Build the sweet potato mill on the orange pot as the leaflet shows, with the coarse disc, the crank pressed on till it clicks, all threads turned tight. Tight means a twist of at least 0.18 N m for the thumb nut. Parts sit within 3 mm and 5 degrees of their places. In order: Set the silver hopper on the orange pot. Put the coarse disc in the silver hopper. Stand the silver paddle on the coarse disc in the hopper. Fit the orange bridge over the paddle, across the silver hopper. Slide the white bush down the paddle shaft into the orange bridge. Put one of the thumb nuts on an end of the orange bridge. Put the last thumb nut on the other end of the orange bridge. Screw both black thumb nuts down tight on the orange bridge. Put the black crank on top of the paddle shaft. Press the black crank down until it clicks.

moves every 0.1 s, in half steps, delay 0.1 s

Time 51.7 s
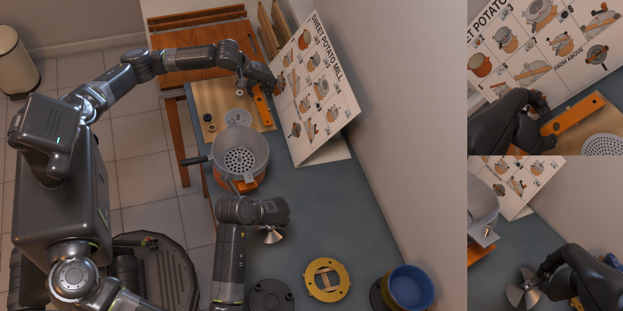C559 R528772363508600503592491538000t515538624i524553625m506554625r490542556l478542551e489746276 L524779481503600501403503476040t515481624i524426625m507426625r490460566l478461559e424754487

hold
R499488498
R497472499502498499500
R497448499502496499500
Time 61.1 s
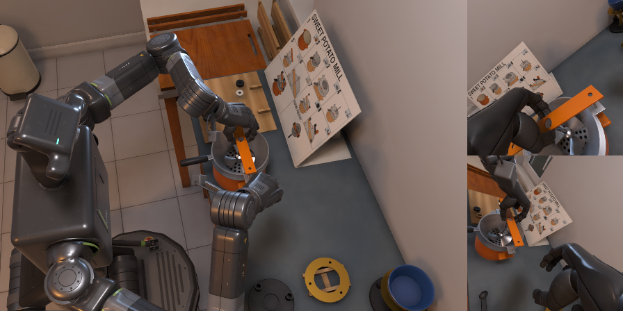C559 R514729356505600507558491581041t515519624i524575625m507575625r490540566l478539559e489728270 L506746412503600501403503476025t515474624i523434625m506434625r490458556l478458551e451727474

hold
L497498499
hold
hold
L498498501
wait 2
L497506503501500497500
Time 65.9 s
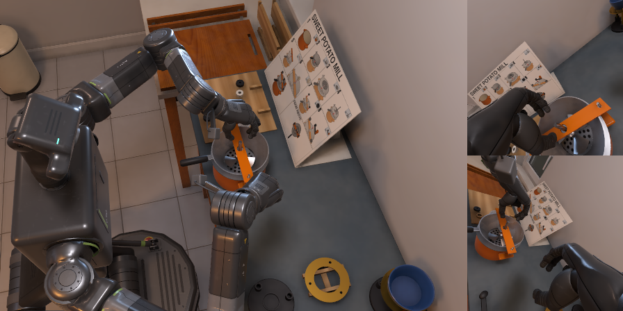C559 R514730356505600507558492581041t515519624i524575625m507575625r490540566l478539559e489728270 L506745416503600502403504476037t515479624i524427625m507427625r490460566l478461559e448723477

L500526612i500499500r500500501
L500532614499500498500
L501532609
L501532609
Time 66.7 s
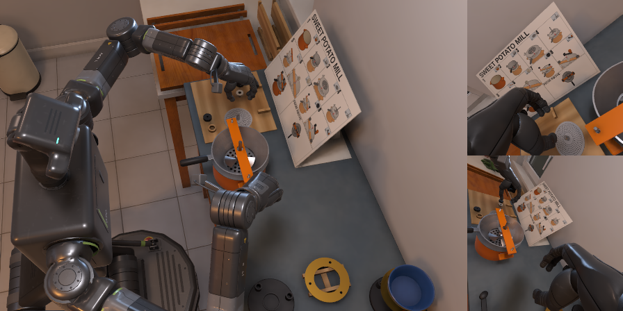C559 R514729357505600506558492581041t515519624i524575625m507575625r490540566l478539559e489728270 L507756459503600502403504476039t515480624i524426625m507426625r490460567l478461560e417730494

L502534607
L501544597
L499558585499500498500
L499572555
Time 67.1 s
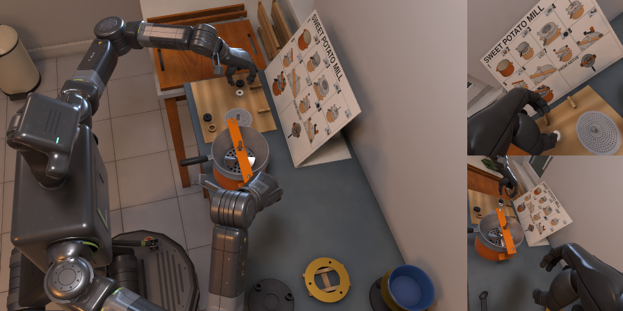C559 R514729357505600506558492581041t515519624i524575625m507575625r490540566l478539559e489728270 L508764481503600501403504476039t515480624i524426625m507426625r490460567l478461560e408732496

L499574528
L497558505
L497534499
L499514496
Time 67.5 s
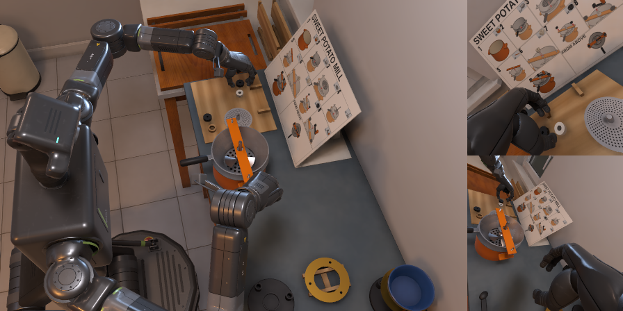C559 R514729357505600506558492581041t515519624i524575625m507575625r490540566l478539559e489728270 L508778489504600501403504476039t515480624i524426625m507426625r490460567l478461560e404734497

hold
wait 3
L499496496
L498496494
hold
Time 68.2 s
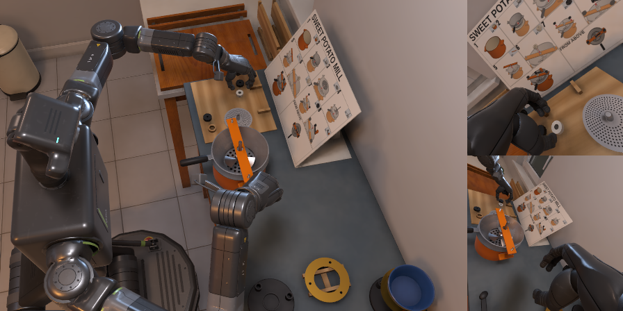C559 R514729357505600506558492581041t515519624i524575625m507575625r490540566l478539559e489728270 L508780489504600501403504476039t515480624i524426625m507426625r490460567l478461560e404735497

L499496496
L499496498
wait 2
L497502499
L497510497
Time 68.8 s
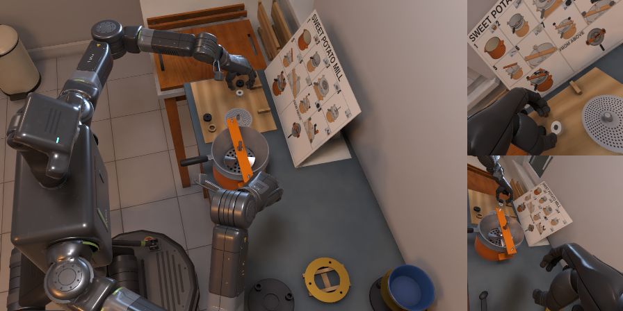C559 R514729357505600506558492581041t515519624i524575625m507575625r490540566l478539559e489728270 L508780488504600501403504476039t515480624i524426625m507426625r490460567l478461560e404735496

L496522499501500502500
L497534499m500501500
L497534499t500496500i500505500m500505500
L497528497
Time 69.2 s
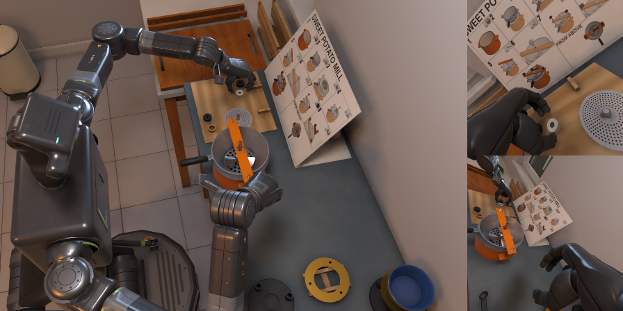C559 R514729357505600506558492581041t515519624i524575625m507575625r490540566l478539559e489728270 L507785489503600501403503476038t515479624i524426625m507427625r490460567l478461560e405736496

L497512497t500496500i500505500m500505500
L499504498t500497500i500505500m500505500
L499498498t500497500i500505500m500505500
Lt500497500i500505500m500505500
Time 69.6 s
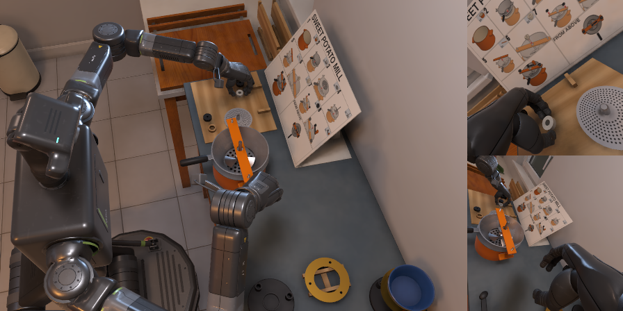C559 R514729357505600506558492581041t515519624i524575625m507575625r490540566l478539559e489728270 L507788488503600501403503476027t515475624i524434625m507433626r490460567l478461560e404737496

Lt500497500i500505500m500506500
Lt500501500i500501500m500506500
Lt500499500i500501500m500501500
Lt501493499i500503499m500502499r500500499l501500499
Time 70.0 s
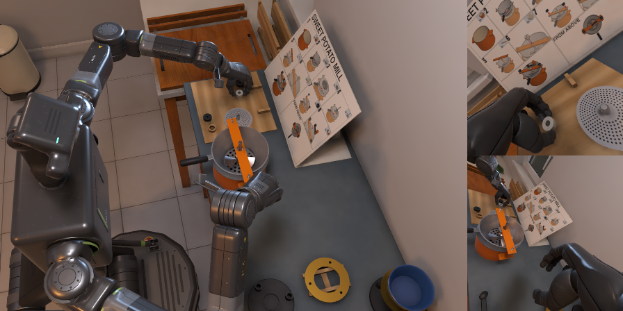C559 R514729357505600506558492581041t515519624i524575625m507575625r490540566l478539559e489728270 L507788488503600501403503476022t515475624i524437626m507439626r490460567l478461560e404737496

Lt501487497i499506498m499503497r500500497l501500497
L499494498t500492499i499504499m500502499
L499484498t500492498i499504499m500503498r500500497
L499468496t500491498i499505499m500504499r500500497l500500498
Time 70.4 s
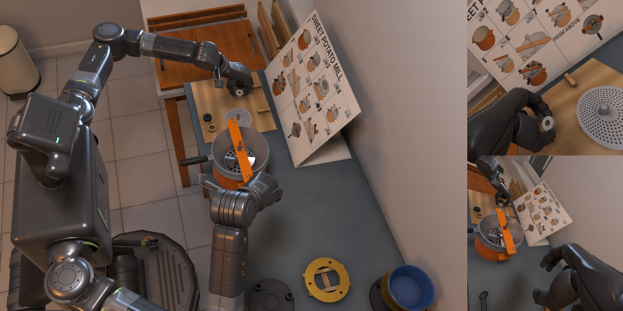C559 R514729357505600506558492581041t515519624i524575625m507575625r490540566l478539559e489728270 L507788489503600501403503476021t515473624i524437625m506438625r490460564l479461557e404737496

L497444497t501490497l501500498
L497420491i499506498r500500497l501499498
L497404473m500505498r500500497l500499498e509474501
L498402450l500500498
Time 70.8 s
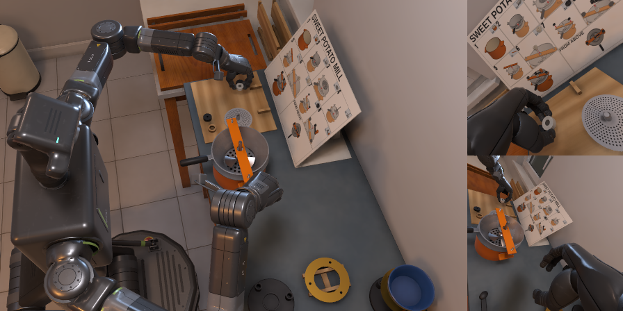C559 R514729357505600506558492581041t515519624i524575625m507575625r490540566l478539559e489728270 L507779488503600501403504476020t515472624i524437626m506438626r490460561l479460555e404735496

L497416423t501490498r500499497l500500498
L497436404t501489498l500499498
L498450393t501488497i499506498
L497454389t501486496i499507498m499506497r500499499l500499499
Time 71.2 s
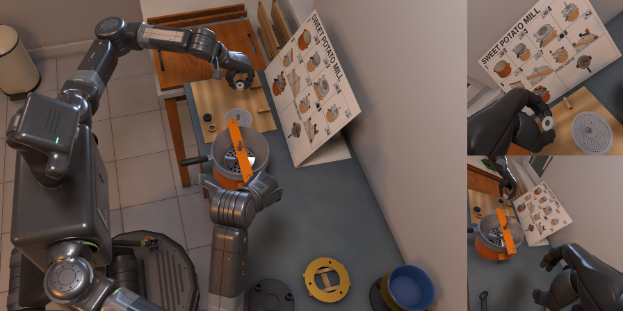C559 R514729357505600506558492581041t515519624i524575625m507575625r490540566l478539559e489728270 L507762473503600501403504476020t515473624i524438625m507439625r490459558l478459552e409732496

L497456389l500499499
L496454387r500499499e567486480
L497456389m500506498r499499499
L494456388
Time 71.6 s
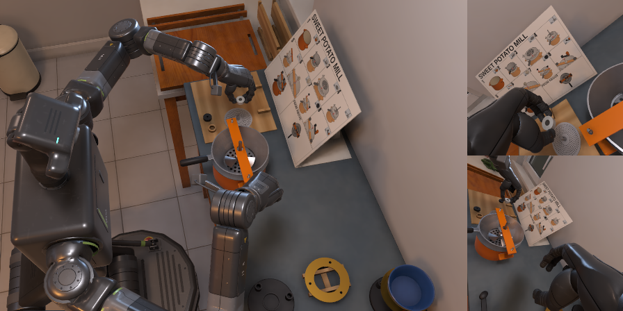C559 R514729357505600506558492581041t515519624i524575625m507575625r490540566l478539559e489728270 L507753451504600501403504476019t515472624i524437625m506439625r490458557l478458551e421731493

L494456388
L497456389
L497456389e583468447
L497460396
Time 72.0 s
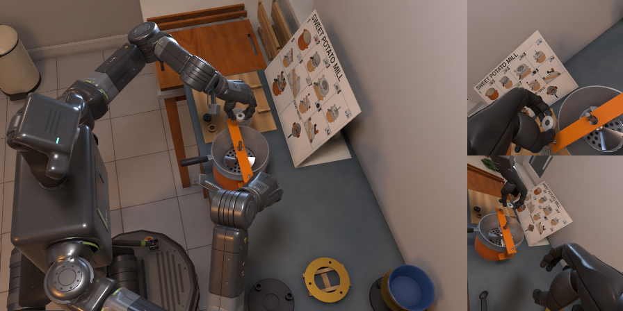C559 R514729357505600506558492581041t515519624i524575625m507575625r490540566l478539559e489728270 L506746432504600501403504476019t515472624i524437625m506439625r490458556l478458551e437727485

L496474413
L495494436
L497512465498502501500
L496520489
